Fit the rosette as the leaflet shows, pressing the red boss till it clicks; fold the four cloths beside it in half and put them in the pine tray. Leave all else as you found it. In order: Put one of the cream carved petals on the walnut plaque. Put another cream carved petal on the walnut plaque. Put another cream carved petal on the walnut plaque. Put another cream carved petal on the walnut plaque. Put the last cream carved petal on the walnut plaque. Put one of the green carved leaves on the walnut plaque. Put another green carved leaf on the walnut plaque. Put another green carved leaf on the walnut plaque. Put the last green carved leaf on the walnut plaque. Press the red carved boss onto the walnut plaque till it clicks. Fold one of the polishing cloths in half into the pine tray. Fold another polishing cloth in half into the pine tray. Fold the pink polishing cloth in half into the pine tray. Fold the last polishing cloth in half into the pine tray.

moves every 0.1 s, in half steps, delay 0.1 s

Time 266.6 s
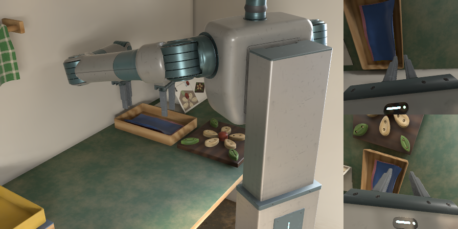C526 R494689648502600504454505411058e571616679 L448693674502600503450504413021e420619591

R604464477496490502509 L556554525495510504496
R605464476497490501500e579484528 L552558523498508503500
R605466476496492499509e579480526 L547560519499508502495
R604466473496492499500 L539554516
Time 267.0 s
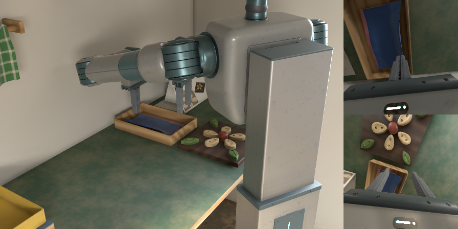C526 R513683644500600502459502409085e584614684 L458703679500600500444500417000e428623599

R601466473496492499505 L530542513500506500500
R588470479496492499500 L517534504
R569476483 L505532496
R541486489498496499500 L494528487
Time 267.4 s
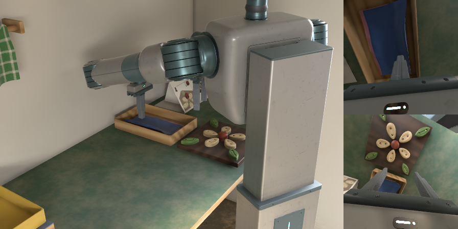C526 R528678640499600501463500407090e598611688 L462711682500600499442499419000e433628603

L488522482
L484516477
L483514475
L487510477
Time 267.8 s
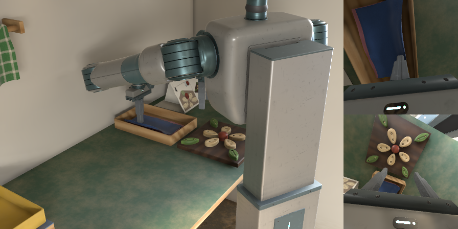C526 R533676639500600500465500406090e602610688 L460715679500600500442500419000e432630601

L490504479
L493490486
L497472491
L501444491
